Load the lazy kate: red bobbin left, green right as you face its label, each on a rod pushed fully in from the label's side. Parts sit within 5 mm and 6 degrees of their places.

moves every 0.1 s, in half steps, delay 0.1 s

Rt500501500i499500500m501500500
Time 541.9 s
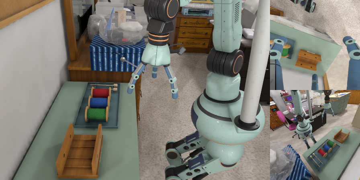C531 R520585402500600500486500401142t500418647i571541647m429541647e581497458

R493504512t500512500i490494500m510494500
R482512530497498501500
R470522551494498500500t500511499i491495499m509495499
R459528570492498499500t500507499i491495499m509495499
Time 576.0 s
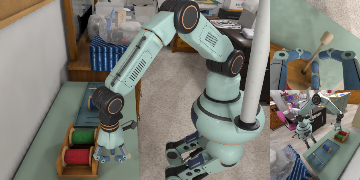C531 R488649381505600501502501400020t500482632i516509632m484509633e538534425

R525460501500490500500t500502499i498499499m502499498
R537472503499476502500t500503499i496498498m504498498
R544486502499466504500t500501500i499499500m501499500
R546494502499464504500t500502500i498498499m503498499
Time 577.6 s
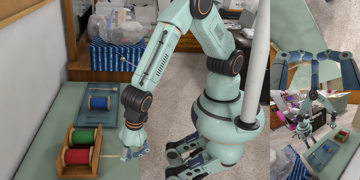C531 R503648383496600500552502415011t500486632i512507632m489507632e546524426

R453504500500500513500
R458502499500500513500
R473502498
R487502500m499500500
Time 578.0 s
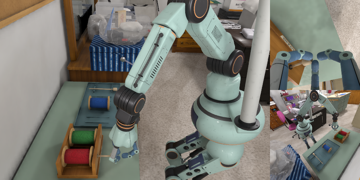C531 R493649383488599500552506415012t500486633i512507633m488507632e544526426

hold
hold
hold
R498500499
R492502499
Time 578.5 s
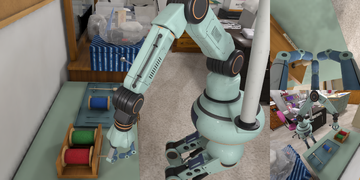C531 R491649383487599500552507415013t500486633i512507633m488508632e544527426

R489502500m499499501
R489502502
R487502500
R487502500
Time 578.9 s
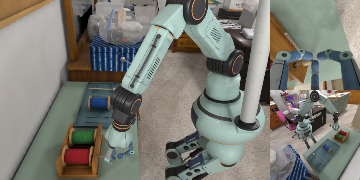C531 R489649383487599500552507415013t500486633i512507633m487508633e543527426

R487502500
R487500500499502502500
R487500500
R489500500500500500500
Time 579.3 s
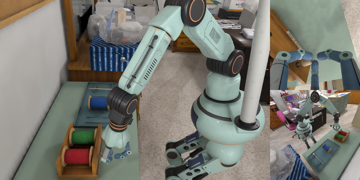C531 R487649382486599500552507415013t500486633i512507633m487507633e542529426

R489500500m500500499
R489500500
R487500500
R487500500m501499500
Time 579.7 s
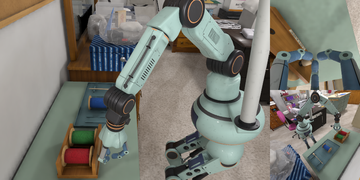C531 R484649382486599500552507415013t500486633i512507633m487508633e541530426

R487500500m501499500
R489500500
hold
hold
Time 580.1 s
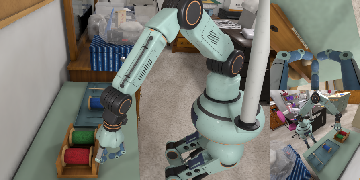C531 R482649382486599500552507415013t500486633i512507633m487507633e540531425

R500500500t500499500
hold
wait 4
R519488501
R536468501t500501499m500499499
